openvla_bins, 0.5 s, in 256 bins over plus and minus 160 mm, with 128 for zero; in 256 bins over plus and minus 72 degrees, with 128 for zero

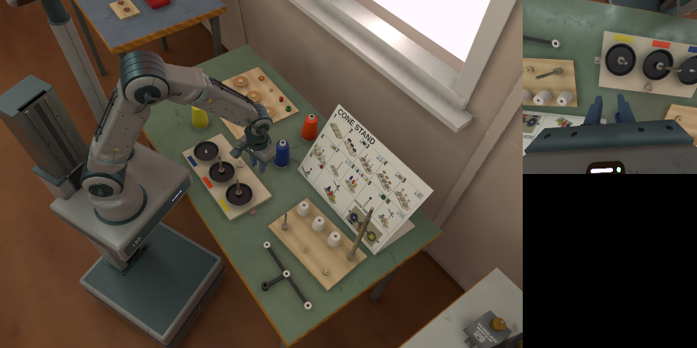R -11 -25 1310, 0 57 82, -73 -56 39, 27. Base. Camera 1236, 0 -58 -82

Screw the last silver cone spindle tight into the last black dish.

181 199 90 128 115 109 63 128 128 128
